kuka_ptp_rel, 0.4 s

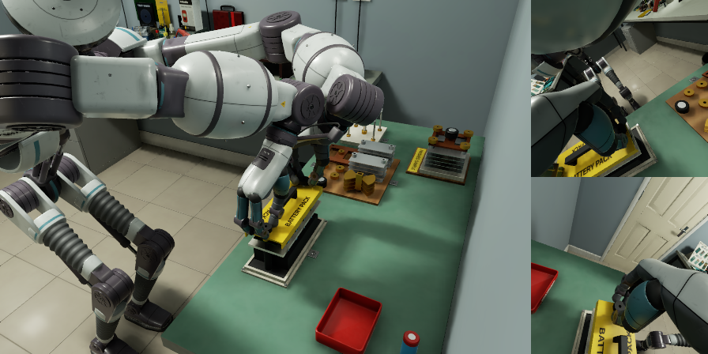R joints 154 21 -120 94 110 -107 172, 725 -110 138, 1 0 -100, -34 -94 0, 16, tips 21 40 153, 34 76 155, 9 77 154. L joints 138 24 -100 77 129 -111 -128, 732 80 137, 0 0 -100, 100 -7 0, 17, tips 21 -39 153, 34 -77 154, 9 -78 154. Torso joints 268. Base. Camera 1040 -680 674, -40 74 -54, 89 45 -5

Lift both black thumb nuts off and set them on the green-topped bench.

R: PTP_REL {A1 1.38, A2 1.78, A3 0.50, A4 6.11, A5 -9.13, A6 2.82, A7 -13.11}
R: GRIP(1.0)
R: SET_thumb({thumb_x -0.1, thumb_y -2.8, thumb_z 1.2})
R: SET_index({index_x -0.1, index_y 1.0, index_z 0.2})
R: SET_middle({middle_x 0.1, middle_y 1.1, middle_z 0.2})
L: PTP_REL {A1 0.31, A2 3.30, A3 -0.31, A4 0.97, A5 4.89, A6 8.26, A7 14.00}
L: GRIP(2.1)
SET_torso({t1 -1.4})
